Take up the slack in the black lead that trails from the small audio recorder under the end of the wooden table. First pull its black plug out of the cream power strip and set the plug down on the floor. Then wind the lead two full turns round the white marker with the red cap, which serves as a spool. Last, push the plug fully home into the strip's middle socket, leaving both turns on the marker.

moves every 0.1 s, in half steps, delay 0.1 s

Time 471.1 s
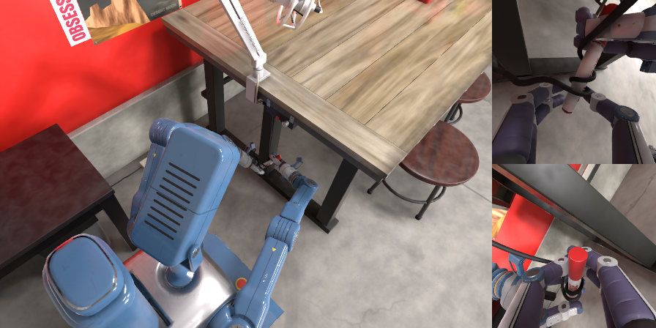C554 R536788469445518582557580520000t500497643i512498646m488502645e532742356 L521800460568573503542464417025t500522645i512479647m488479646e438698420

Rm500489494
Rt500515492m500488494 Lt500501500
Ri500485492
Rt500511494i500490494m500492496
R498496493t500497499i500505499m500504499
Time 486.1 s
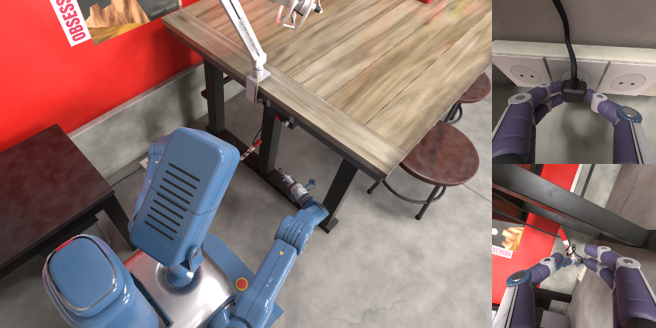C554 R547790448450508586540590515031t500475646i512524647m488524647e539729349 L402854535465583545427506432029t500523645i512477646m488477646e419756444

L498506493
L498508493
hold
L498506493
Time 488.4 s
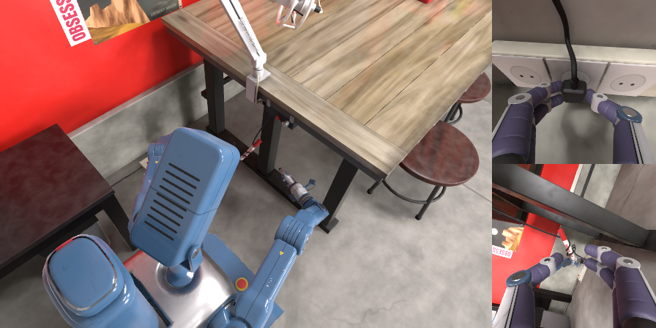C554 R547790448450508586540590515031t500475646i512524647m488524647e539729349 L402854535466583545427506432029t500523645i512477646m488477646e419756444

L496504492
L497504490500498500500
L497506490
L498508493
hold
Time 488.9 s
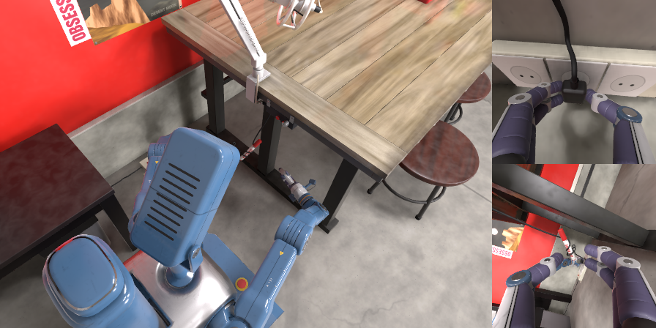C554 R547790448450508586540590516031t500475646i512524647m488524647e539729349 L402854535465583545427506432029t500523645i512477646m488477646e419757444

L497510490497498500500
L497512490
L498510493
L499510492
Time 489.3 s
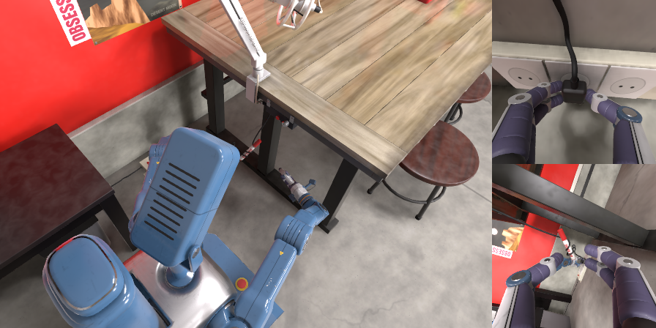C554 R547790448450508586540590515031t500475646i512524647m488524647e539729349 L402856535465583544428506431029t500523645i512477646m488477646e420759444

L497512490
L497516490
R498500499 L497518490499500502500
L497520490t500461478i500532486m500531486
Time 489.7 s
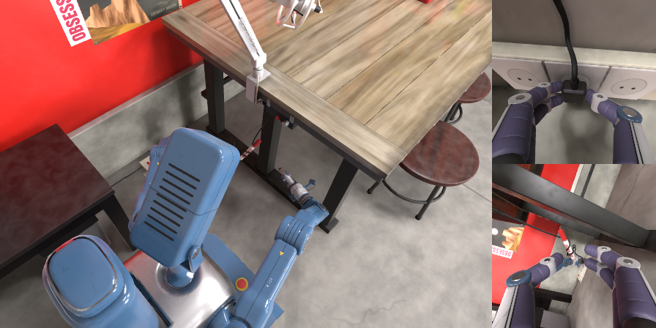C554 R547790448450508586540590516031t500475646i512524647m488524647e539729349 L402856535465583544428506431029t500523645i512478646m488477646e420760444

L497522488
L495526486496500502500
L495528486
L497528485495500504500
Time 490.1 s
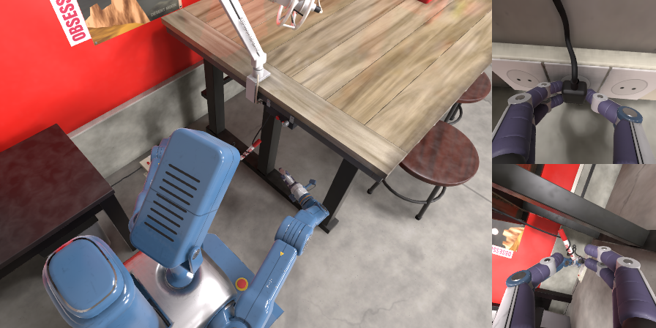C554 R547789448450508586540590516031t500475646i512524647m488524647e539729349 L402856535464583543428505431029t500523644i512478646m488477646e421761444

L495530484
L493532482
L493528482496498502500
L493530482497498500500
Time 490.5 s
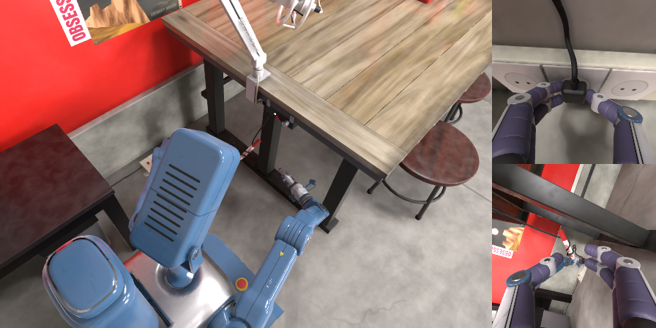C554 R547789448450507586540590516031t500475646i512524647m488524647e539729349 L402857535463583543427503431029t500523644i512477646m488477646e422763443

L493532482497500498500
L492532481499500494500
L492534481499500494500
L493534482499500494500
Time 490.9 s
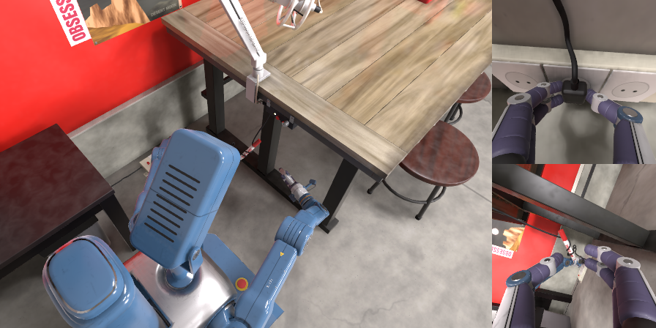C554 R547789448450507586540590516031t500475646i512524647m488524647e539729349 L402858535466583544428507431029t500523644i512478645m488477646e420762444

L493532482499500494500
L493534482
L495534484494500501500
R497504500 L501506493500500500500
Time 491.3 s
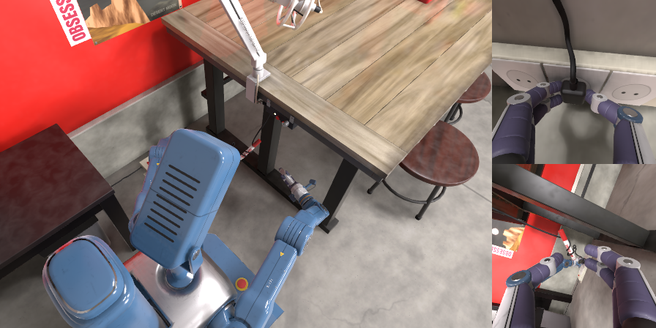C554 R547789448450507586540590516031t500475646i512524647m488524647e539729349 L402858535469584545427510432029t500522643i512477646m488476646e419761444

hold
hold
hold
hold
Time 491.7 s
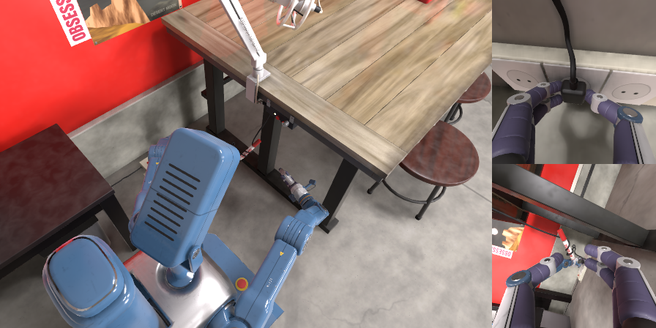C554 R547790448450508586540590516031t500475646i512524647m488524647e539729349 L402858535469583545427510432029t500522643i512477646m488476646e419759444

hold
hold
L501506493
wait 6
L499504494
L499502494
L501500493
L501498493
R498498499
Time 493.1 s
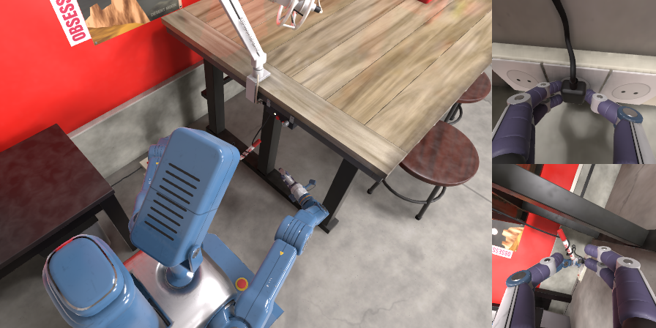C554 R547790448450508586540590515031t500475646i512524647m488524647e539729349 L402857535469584545427510432029t500522644i512476646m488476646e419759444

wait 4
L499498494
L499496494
L499494494
hold
hold
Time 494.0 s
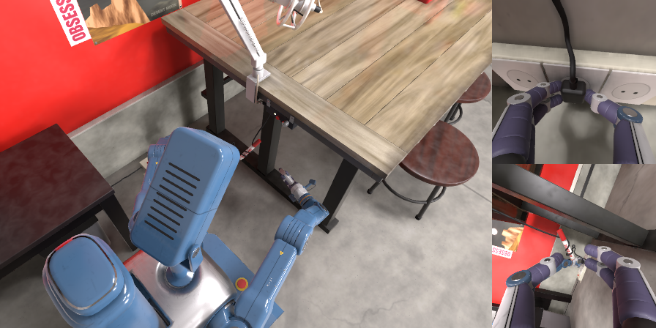C554 R547790448450508586540590515031t500475646i512524647m488524647e539729349 L402857535469584545427510432029t500522644i512476646m488476646e418758444

hold
hold
hold
hold
L499492494
L499490494
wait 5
L499492494t500480492i500518494m500518494
L499494494t500499500i500501500m500501500
Lt500502500i500498500m500498500
Lt500504500i500496500m500496500
Lt500510501i500489500m500490500
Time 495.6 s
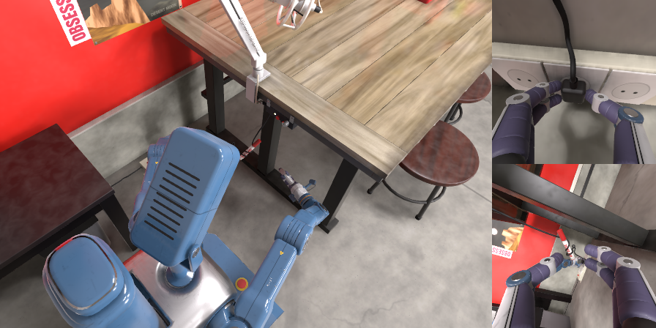C554 R547790448450508586540590515031t500475646i512524647m488524647e539729349 L401857535469584545427510432035t500525644i512474647m488473647e418758444

Lt500515501i500487500m500488500
L501488493t500511501i500491500m500491500
L502476491m500496500
L503460490
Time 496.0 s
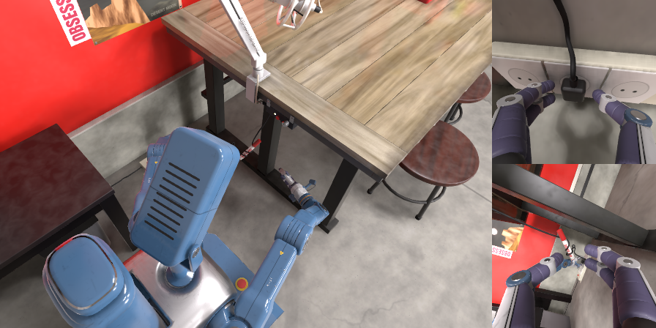C554 R547790448450508586540590515031t500475646i512524647m488524647e539729349 L402856535469584545427510432057t500537645i512463647m488463647e418757444

L505450486
L513436480
L522428474
L532426469
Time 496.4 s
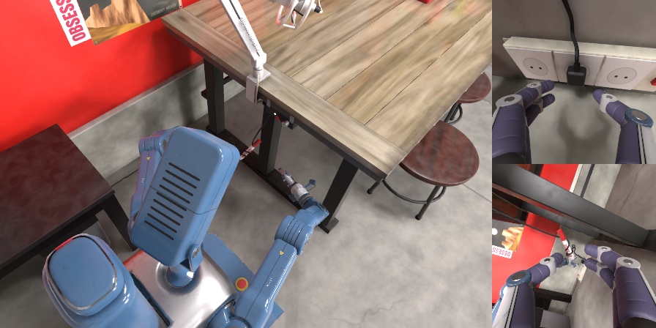C554 R547790448450508586540590515031t500475646i512524647m488524647e539729349 L404845533469583546427510432058t500538645i512463647m488463647e414746444

L537428463
L537432463
L535436464
L529446469
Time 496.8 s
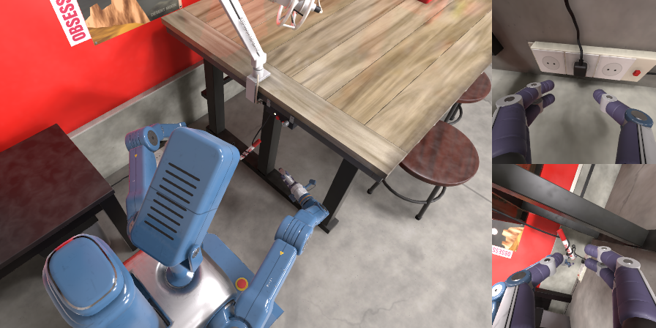C554 R547790448450508586540590515031t500475646i512524647m488524647e539730349 L412830526469583546427511432058t500538645i512463647m488463647e406732440

L524454473
L516466479
L511476486
L505486491
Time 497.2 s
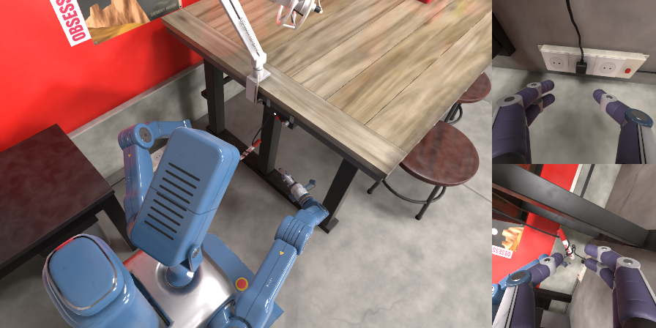C554 R547790448450508586540590515031t500475646i512524647m488524647e539729349 L418822522469583546427510432058t500538645i512463647m488463647e402725437

hold
hold
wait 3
L496498495
hold
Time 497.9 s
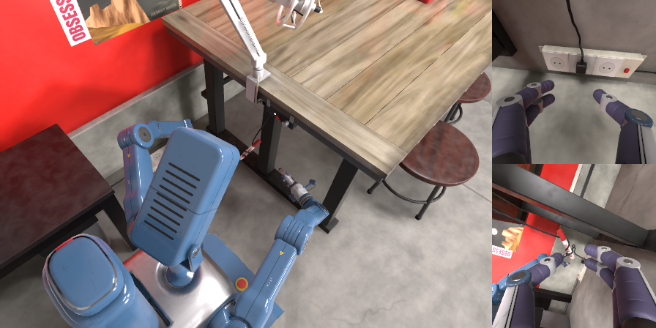C554 R547790448450508586540590515031t500475646i512524647m488524647e539729349 L418821521469583546427510432058t500538645i512463647m488463647e402724437

hold
hold
hold
hold
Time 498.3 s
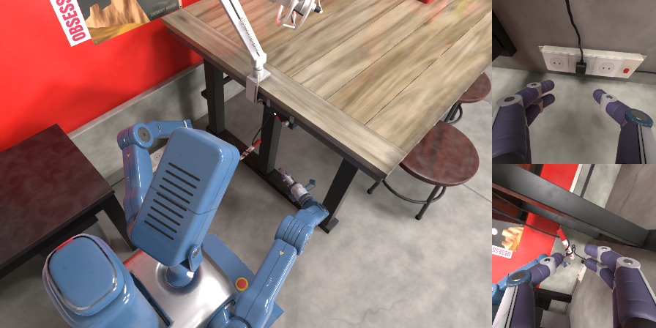C554 R547790448450508586540590515031t500475646i512524647m488524647e539729349 L418821521469583546427510432058t500538645i512463647m488463647e402724437

hold
hold
hold
hold
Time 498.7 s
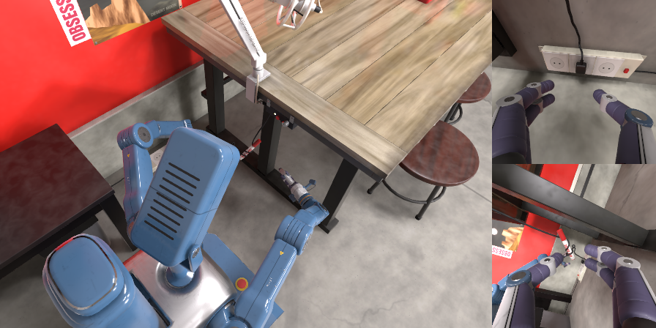C554 R547790448450508586540590515031t500475646i512524647m488524647e539729349 L418821521469583546427510432058t500538645i512463647m488463647e402724437

done
